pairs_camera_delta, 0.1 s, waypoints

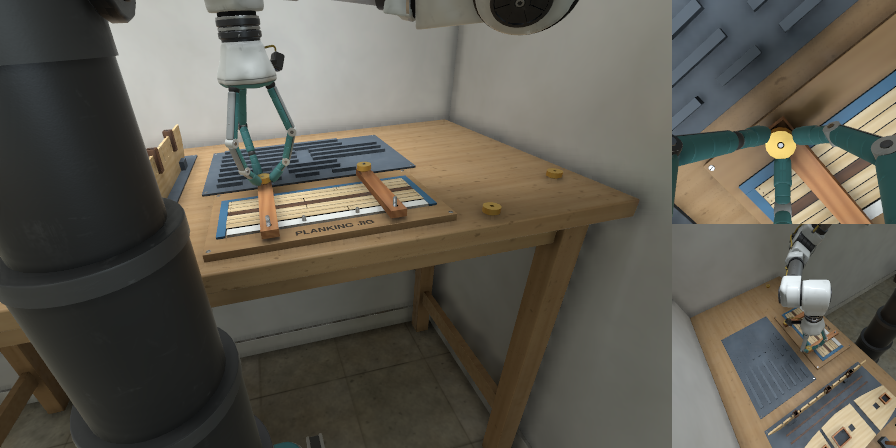R -124 -81 581, 5 87 49, 55 38 -74, 19, tips 0 -19 198, 13 6 199, -13 6 199. Base. Camera 1070, -6 -87 -49

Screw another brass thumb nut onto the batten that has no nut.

position x=-1 y=+0 z=+0 rotation rx=+1.8 ry=+29.8 rz=+16.7 grip=-15 thumb thumb_x=+0 thumb_y=+11 thumb_z=-3 index index_x=-14 index_y=-7 index_z=-5 middle middle_x=+11 middle_y=-10 middle_z=-5 | base forward=+0 left=+0 turn_left=+0.0
